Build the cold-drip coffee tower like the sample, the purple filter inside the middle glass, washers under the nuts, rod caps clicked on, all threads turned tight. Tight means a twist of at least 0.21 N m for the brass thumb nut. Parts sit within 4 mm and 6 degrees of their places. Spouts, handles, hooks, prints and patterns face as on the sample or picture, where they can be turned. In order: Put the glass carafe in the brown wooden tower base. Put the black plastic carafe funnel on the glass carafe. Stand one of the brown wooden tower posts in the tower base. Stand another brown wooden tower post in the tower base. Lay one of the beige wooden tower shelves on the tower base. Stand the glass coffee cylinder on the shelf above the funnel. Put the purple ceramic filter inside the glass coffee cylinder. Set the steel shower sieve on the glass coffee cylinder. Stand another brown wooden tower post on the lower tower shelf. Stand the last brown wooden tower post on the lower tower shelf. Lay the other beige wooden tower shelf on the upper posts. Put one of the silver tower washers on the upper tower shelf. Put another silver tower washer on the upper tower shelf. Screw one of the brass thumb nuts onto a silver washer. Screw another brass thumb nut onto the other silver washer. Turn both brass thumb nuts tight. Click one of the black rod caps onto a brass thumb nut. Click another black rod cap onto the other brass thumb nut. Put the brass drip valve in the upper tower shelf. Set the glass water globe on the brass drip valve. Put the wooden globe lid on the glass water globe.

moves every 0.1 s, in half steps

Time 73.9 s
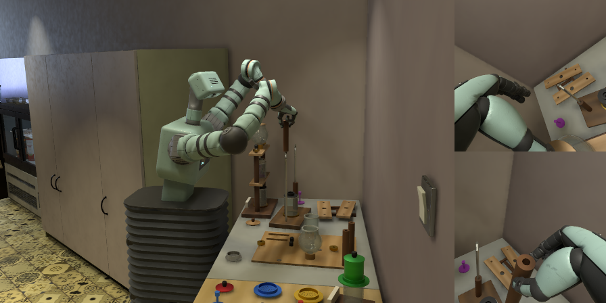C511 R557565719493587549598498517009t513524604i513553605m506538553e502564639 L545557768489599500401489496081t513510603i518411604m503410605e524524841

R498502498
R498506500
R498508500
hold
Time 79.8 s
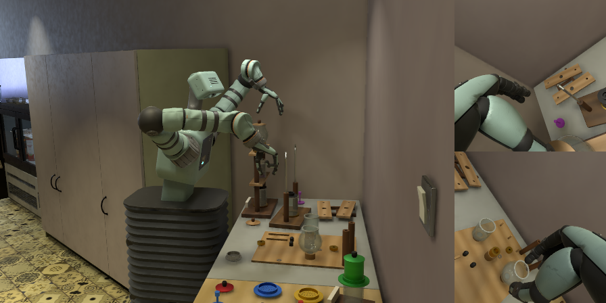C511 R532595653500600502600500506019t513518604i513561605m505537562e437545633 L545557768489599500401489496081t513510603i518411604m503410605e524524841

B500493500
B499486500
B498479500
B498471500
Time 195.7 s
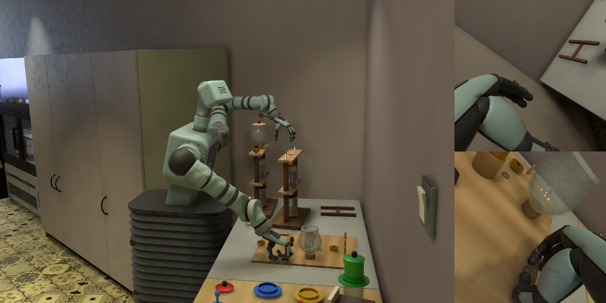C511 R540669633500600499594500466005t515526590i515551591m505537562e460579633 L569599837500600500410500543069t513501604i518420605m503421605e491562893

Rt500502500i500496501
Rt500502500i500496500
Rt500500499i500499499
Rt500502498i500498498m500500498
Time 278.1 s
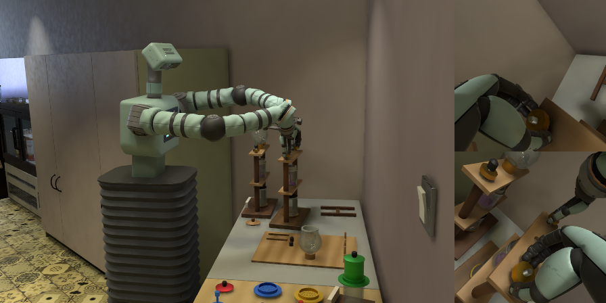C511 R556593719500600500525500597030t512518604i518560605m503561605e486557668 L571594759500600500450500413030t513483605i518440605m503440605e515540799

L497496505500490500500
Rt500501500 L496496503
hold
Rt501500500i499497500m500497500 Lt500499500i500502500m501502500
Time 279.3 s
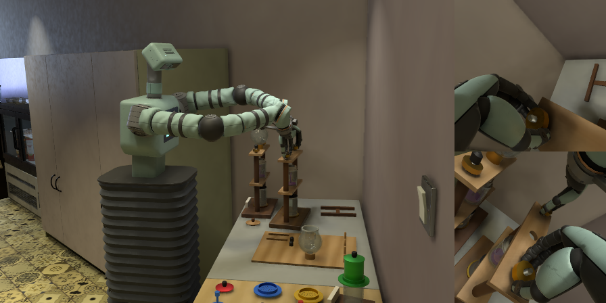C511 R556593719500600500551501586023t512521604i518556605m503556605e483555663 L571594759500600501429500430023t513480604i518443604m503444604e517541807

R497498505500592500500t502511498i499492498m500496499 L497496507498592500500t500489498i500507499m500501500
R497498505500592500500t502512497i500491497 L499496506498594500500
R498498502500592500500t503513497 L499498504498594500500t500488498i499509498m500503500
R498498502500594500500t504513497 L498498502500594498500i499510497
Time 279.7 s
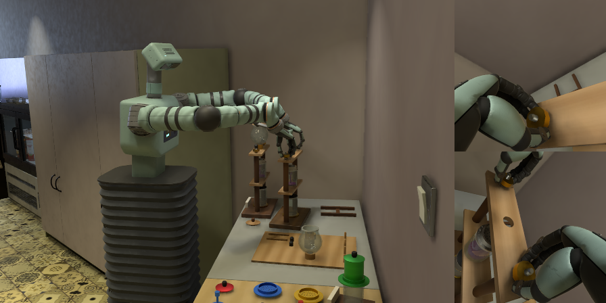C511 R556594719499600500594501533022t511521604i518556605m503557605e481546660 L571594759499600500400499492022t514478604i518443605m503445604e517546826

R496496503500594498500 L498496502500594498500t499488497i499511497m500503499
R496496503498592498500 L498498502498592500500
R496496503498578500500 L498496502498580500500
R496496501498560500500 L496496503498562498500
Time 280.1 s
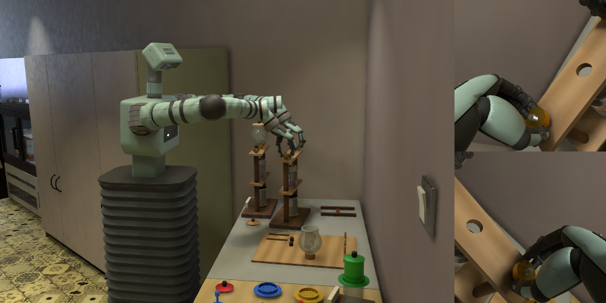C511 R556594719500600500595500469022t511522604i519556605m503557605e485539669 L571594759500600501417500555021t514478604i517443605m503445604e515552836

R496496501498536500500 L496496503498534498500
L496496503500512500500
R494496501500502500500
Rt504512497i498490497m500495498
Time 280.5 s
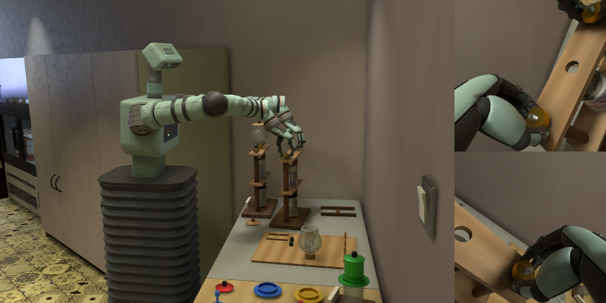C511 R556594719500600500589500454022t512522604i519556605m503557605e486537673 L571594759500600500426500567021t514478604i517443605m503445604e515554838

R496496503
hold
Rt502509498i500492498m501496499 Lt499491498i500509498
R496496503500494500500t501503500i500497500m500499500 L498496502500494500500t500497500i500503500m500501500
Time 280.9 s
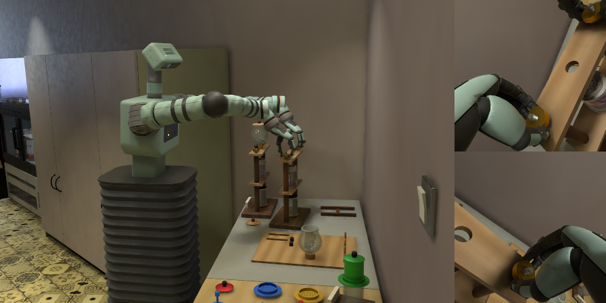C511 R556594719500600500589500454022t513522604i517557605m503556605e486537673 L571594759500600500426500567021t514478604i517443605m503445604e515554838

R496496503500486500500t500499500i500501500m500501500 L498496502500486500500t500501500i500499500m500499500e501490494
R496496503500468500500t500499500i500501500m500501500 L496496503500470500500t500501500i500499500m500498500
R496496503500450500500t500498500i500501500m500502500 L496498503500450500500t500501500i500498500m500498500
R496498501500432502500t500498500i500501500m500502500 L496498501500432500500t500502500i500498500m500498500
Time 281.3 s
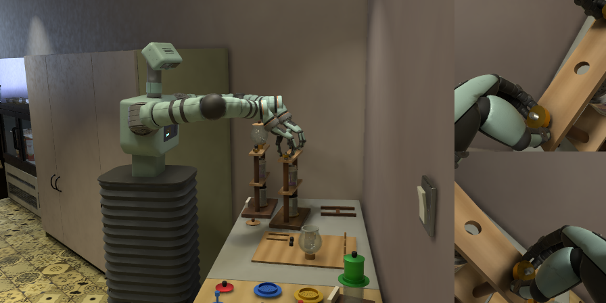C511 R556593719500600500597500476026t513520605i518559606m502559606e484539668 L571594759500600500413500549026t514480605i518440606m503443605e515551836

R496498501500418502500t500498500 L498496500500418500500m500498500
R498498498500412500500 L498496498500410500500
R497498496500410500500 L498496498502410500500t500501500i500501500
R498496498502410500500m501500500 L498498498502410500500
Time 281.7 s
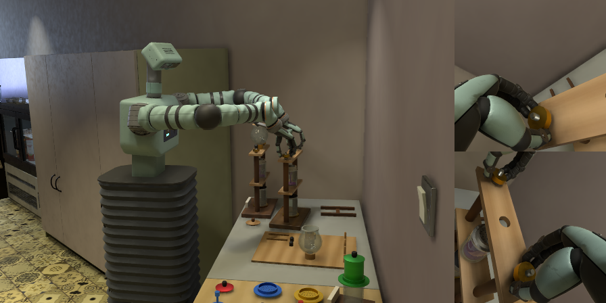C511 R556594719499600499592501540029t513519605i518560606m503560606e481547660 L571594759500600500401500486029t514481605i518439606m503441605e517545825

R500496500502410500500 L498498500502410500500m500499501
R500498500500410500500 L498496500500410500500
R498498500500412500500 L496496501500412500500m500499500
R496498503500424500500 L496496503502424500500
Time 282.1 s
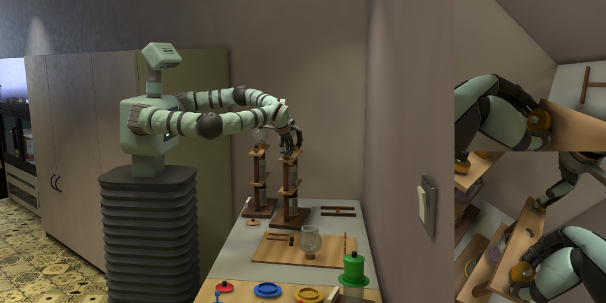C511 R556593719500600499547501588030t513518605i518560606m503560606e483555664 L571594759500600500432500427030t513483605i518440606m503440605e517541807

R497498505500442500500 L496496503502442500500
R497496505500466498500 L496496503500468500500
Lt500498499
hold
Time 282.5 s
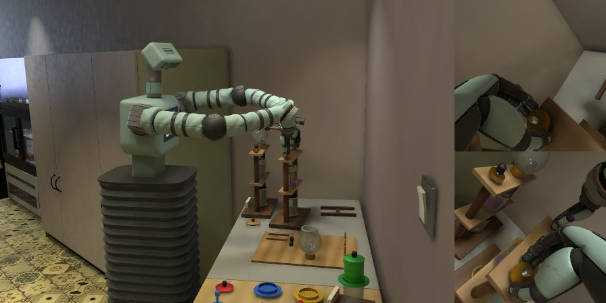C511 R556593719500600500521500598030t513517605i518560606m503560606e486557670 L571593759500600500454500411031t513483605i518440606m503440605e515541798

hold
hold
Lt501497500
hold
R498498502 L499498504
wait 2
R498496502500504500500i500496500m500496500 L499498504500502500500t500498500i500504500m500502501
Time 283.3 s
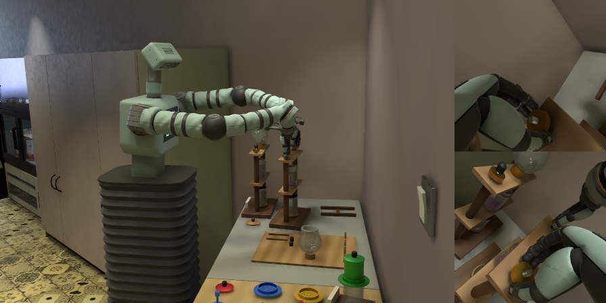C511 R556594719500600500521500598030t513517605i518560606m503560606e486557670 L571594759500600500454500411031t513483604i518440606m503440605e515541798

R498496500500506500500t500503499i500498499m500499499 L498498502500504500500t500499500i500506500m500504501
R498498500500508500500t500508499i500496499m500498499 L498498502500508500500t500499500m500505500
R498498502500510500500t501512498i500494499m500498499 L499498504500510500500t500496499i500502499m500500499
R498496502500520500500t501514497i500493498m500497499 L497498505500520498500t501491499i500503499m500500499
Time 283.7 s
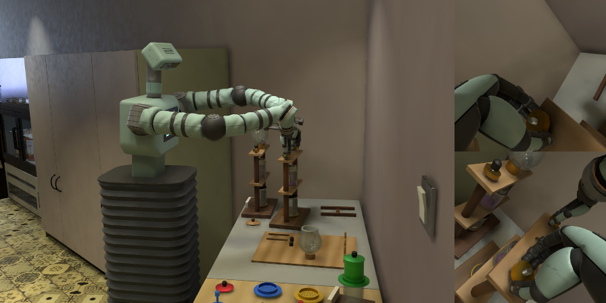C511 R556594719500600500527500596025t513520604i518556605m504558605e485557668 L572594759500600500449500414027t513484605i518445606m503444605e515541799

R497496505500536500500 L496498503500536500500t501485497i500506498m500501499
R497496505500560500500t501514497i499492498m500496500e481480463 L499496504498560500500i500507498
R499496504500582500500t502513497 L499498504498582500500t500486497i499509497m500503499
R499498504500590500500t503513497m500497499 L499496506498592500500
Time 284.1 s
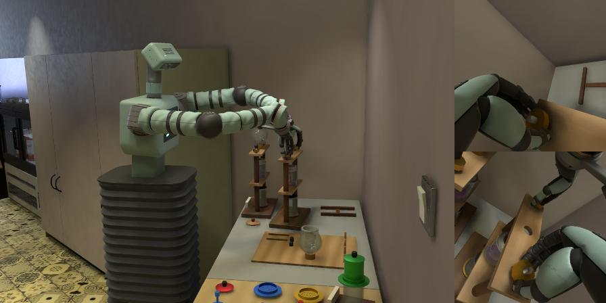C511 R556594719500600499565501576022t511521604i518556605m503556605e481552661 L571594759500600500418500443023t513480604i518445605m503445604e517542812

R499498504500592500500i500491498 L499496506498594500500
R499498504500594500500 L499498504498594500500i500510497m500502500
R499498504500594500500 L499498504498594500500e492526570
R499496504500594500500 L499496504498596498500
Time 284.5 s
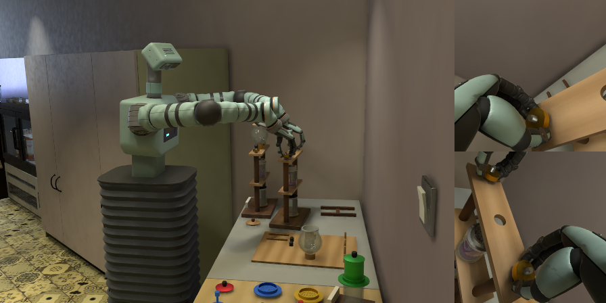C511 R556594719500600500599500516022t511521604i518556605m503556604e481541662 L572594759499600500400499510022t514480604i518444605m503446604e516548830

R498498502500592500500 L499496504498592498500
R498498502498580498500 L499496504498578498500
R498496502498562498500t505513497 L499496504498560498500
R496496503498536500500 L499496504500536500500
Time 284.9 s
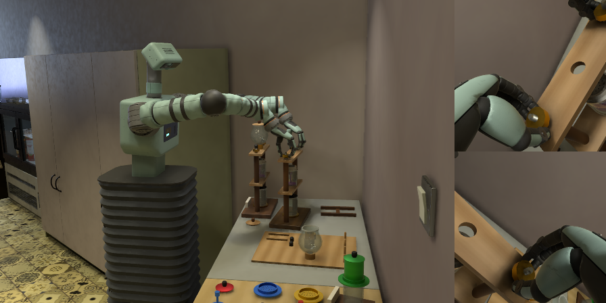C511 R556594719501600500591499459022t511521604i518556605m503556604e486535672 L572594759500600500422500563021t514479604i518444605m503446604e515553837

Lt498489497
hold
hold
R498496502500494500500t503510498i499493498m500498500 L499496504498494500500t499492498i499510497
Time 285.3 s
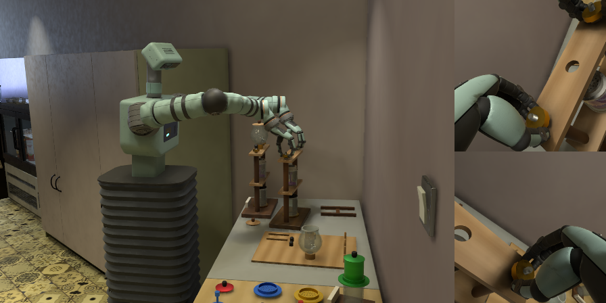C511 R556594719500600500589500454022t512522604i518556605m503556604e486535674 L572594759500600500426500567021t513478604i518443605m503446604e515553837

R498496502500486500500t501503500i500498500m500499500 L499496504500486500500t500497500i500503500m500501500
R498496502500470500500t500499500i500501500m500501500 L499496504500468500500t500501500i500499500m500499500
R498496502500450500500t500499500i500501500 L499496504500450500500t500501500i500499500
R496498503500432502500t500498500i500502500m500502500 L498496502500432500500t500502500i500499500m500498500
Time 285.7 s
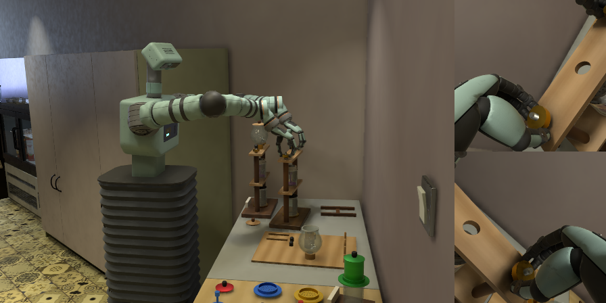C511 R556593719500600500597500476026t512520605i518558606m503558605e484537669 L572594759500600500413500549024t513480604i519441606m503445605e515551836

R496498503500418502500t500498500i500502500m500502500 L498496500502416500500t501502500i500499500m500497500
R498498498500410500500 L496496499502410500500t501502500
R497498496502410500500 L497496496500410500500
R498498498502410500500 L497498496500410500500
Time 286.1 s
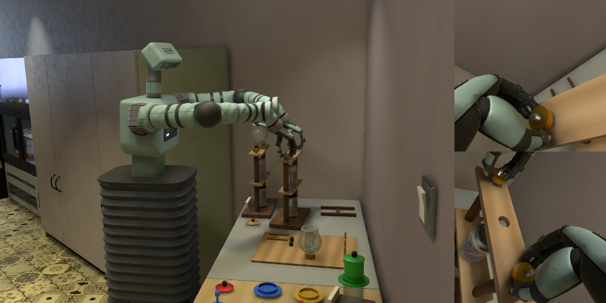C511 R556594719500600499592501539029t512518605i518560606m503560605e481545660 L572594760500600499401500486029t514482604i519440606m503442605e517546825

R498498500502410500500 L498498500502410500500
R498498500500410500500 L498496500502410500500
R498498500500412500500m500501500 L498496500502412500500
R498498502500424500500 L496496503502424500500t501498500
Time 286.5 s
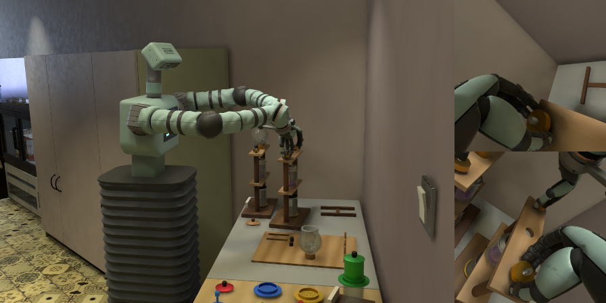C511 R556594719500600500547501588030t512518605i518560606m503560605e483554664 L572594759500600500432500427031t513484605i519440606m503442605e517542806

R497496505500442500500 L496496503500442500500
R497496505500468498500 L496496503500468500500t501497499
R496496503500488498500 Lt501496499
R496496503500498500500
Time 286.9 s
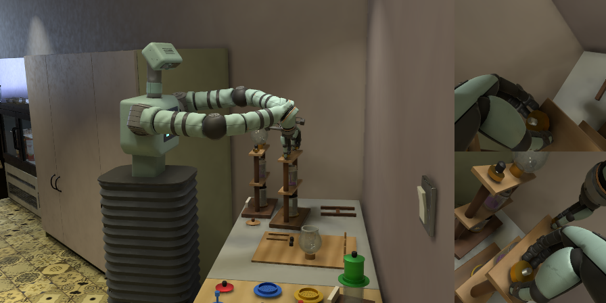C511 R556594719500600500521500598030t512518605i518560606m503560605e486556670 L572594759500600500454500411030t514484604i519440606m503442605e515541798

L496496503500500500500t500496499
hold
hold
R496498503498504500500t500504500i499496500m500498500 L496498503500502500500t498499500i499505499m500502500
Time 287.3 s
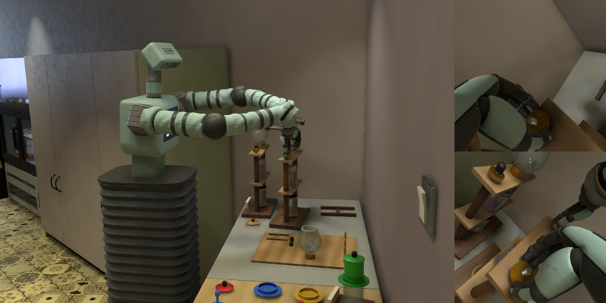C511 R556594719500600500521500598030t512518605i518560606m503561605e486556670 L572594759500600500454500411029t514483604i519440606m503442605e515541797

R496498503498506500500t500506500i499494500m500495500 L496498503500506500500t499498500i499504499m501500500
R496496503500508500500t500503500 L497496505500508500500t499494500i499505499m500501500
R496496503500510500500t501503499i500498499m501500500 L495496505500510500500t500489498i500506498m500502499
R498496502500520500500t501509498i500495499m501500500 L497496505500520500500t500487497i500507498m500503499
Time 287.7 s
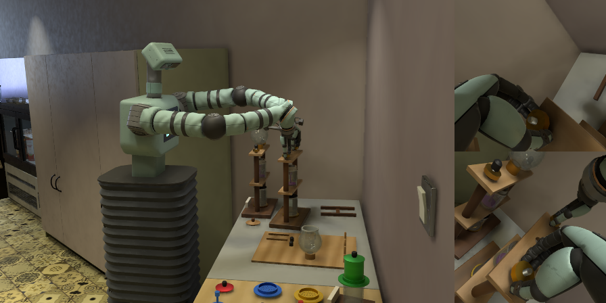C511 R556594719500600500527500596025t512519605i517557606m503557605e485556668 L572594759500600501449501414025t515482604i518445605m503443604e515541799

R499496504500536500500t502514496i500492497m500499499 L497498505498536500500t499486497i500507498m500503499
R497496505500560498500t502515496i500491497m500497499 L497498505498560500500
R497496505500582498500t503515496i499490497m500497499e479462461 L497498507498582500500i499507498m500502500
R497496505500590500500 L497496507498592500500e506518590
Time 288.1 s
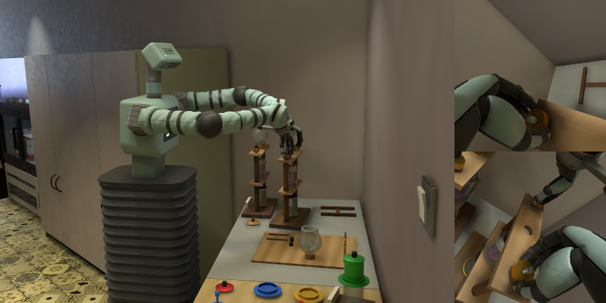C511 R556594719500600499565500576022t511521604i518556605m504556604e481551661 L571594759500600500418500443023t515480604i518445605m503445604e517542812

R497496505500592500500 L497496507498596498500i499508498
R497496505500594500500 L497498507500596498500
R499496504500594500500 L497498507500594500500
R499496504500594500500 L499498506498594500500
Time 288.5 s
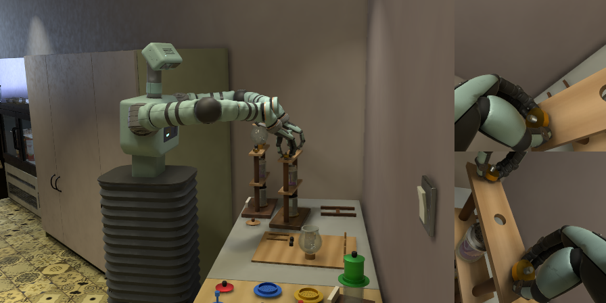C511 R556594719499600500599501516022t511522604i517556605m504556605e481539662 L571594759500600501400500510022t516480604i518444605m503445604e516547830

R499496504498592498500 L499496506498592500500
R499496504498580498500 L499496506498580498500
R499494504498562500500 L499496506498562498500t497490497i500510497
R499494504498534500500t505514497 L499496506498534500500
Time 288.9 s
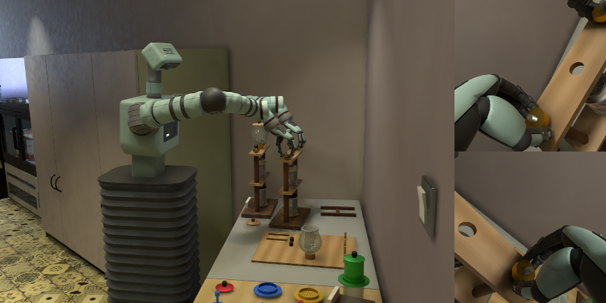C511 R556594719500600500591500459022t510522604i517556605m504556605e486533673 L571594759500600500423500563022t516479604i518444605m503445605e515553837

R496496503498512500500
L499496504500502500500
hold
R499496504
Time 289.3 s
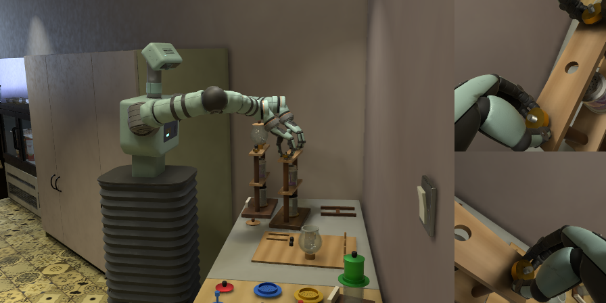C511 R556594719500600499589499454022t511522604i517557605m504556605e486533675 L571594759500600500426500567022t515479604i518444605m503445605e515554838

hold
L498496502
Lt497490498m501504498
L499496504
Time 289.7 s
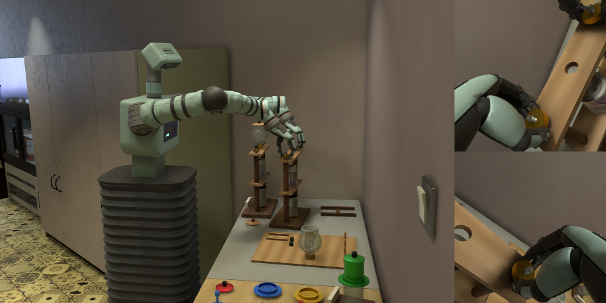C511 R556594719500600499589499454022t511522604i517557605m503556605e486533675 L571594758500600500426500567022t514479604i518444605m503445604e515554837

hold
R499496504500498500500t503508498i500493498m500498499 L499496504500498500500t499494499i499506499m500502500
R499496504500492500500t501501500i500499500m500499500 L499496506500492500500t500499500i500501500m499500500
R497494505500482500500t500499500i500501500m500501500 L499496506500482500500t500501500i500499500m500499500
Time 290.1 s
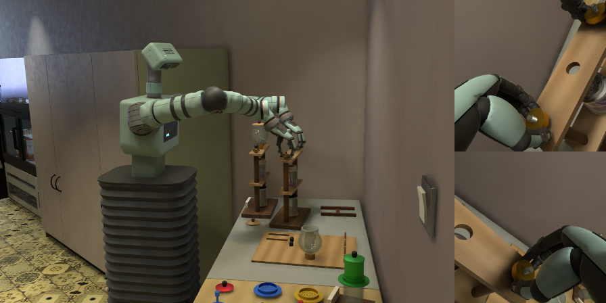C511 R556594719500600499591499458024t511521605i517558606m503556605e486533674 L571594759500600500423500564024t514480604i519443605m503444605e515553837

R497494505500464500500t500499500i500502500m500502500 L499496506500464500500t500501500i500499500m500499500
R498496502500444502500t500498500i500502500m500502500 L499496504502444500500t500501500i500499500m500499500
R498498500500426502500t500497500i500502500m500502500 L496498503502426500500
R496498499502416500500 L496496501500416500500
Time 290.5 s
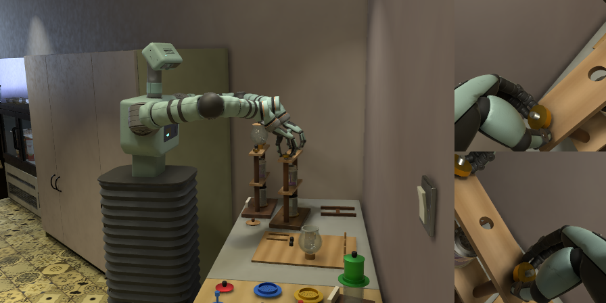C511 R556594720499600499600501503029t511518605i517560606m503559605e483537666 L571594760499600500403499523027t514481604i519441606m503443605e516550834

R496498499502410500500m500501500 L498496498500410500500i500501499
R497498496500410500500t501500500 L498496498502410500500
R500498498502410500500 L498498498502410500500t500499500
R500498500502410502500 L498498500502410500500t501498499
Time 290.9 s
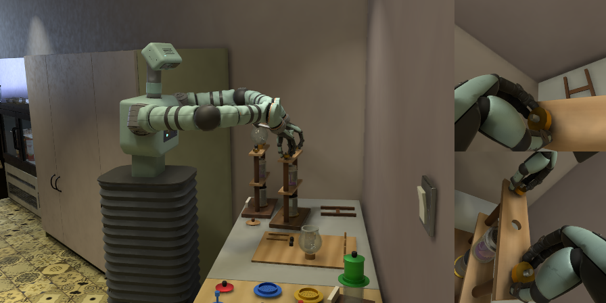C511 R556594719500600499576501565030t512518604i517561606m503560605e480547660 L572594759500600499410500457027t514482604i519442605m503443605e517544820

R498498500500410500500t501500500m500501500 L498496500502410500500
R498496502500414498500 L498496500502414500500t501497499
R496498503500428500500 L496496501502428500500
R497498505500450500500 L496496501500450500500
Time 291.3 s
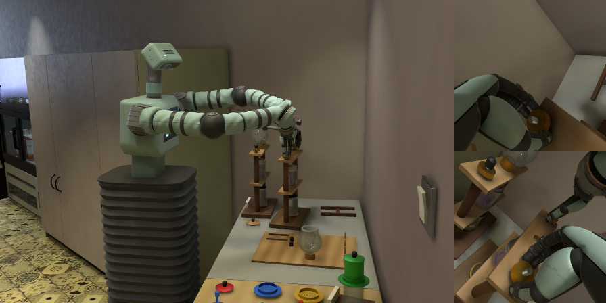C511 R556594719500600500528500596031t512518605i517561606m503561605e485555667 L571594759500600500448500414028t513483604i519442605m503443605e516541801

R497496505500476500500 L496496503500476500500t502495500
R496496503 L496496503500492500500
Lt502495500
Lt502495499
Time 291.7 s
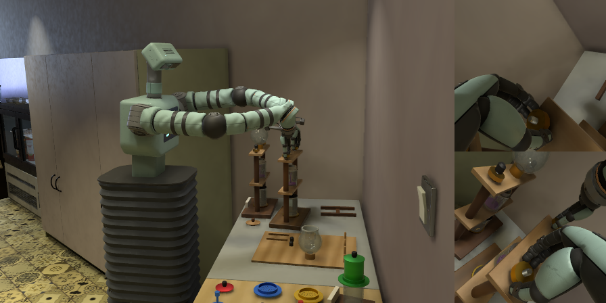C511 R556594719500600500522500598031t512518605i517561606m503561605e486555670 L571594759500600500455500411027t515482604i519442605m503443605e515541797

Rt500505500i500494500m500496500 L499498504500502500500t499499500i499502501m500503501
R498498502500504498500 L499500504500504500500t498500500
R498498502500506498500t500502500m500495500 L497500505500506500500i499501500m500500501
R496498503500508500500t500503499i500497499m500501500 L497498505500508500500t499495499m500499499
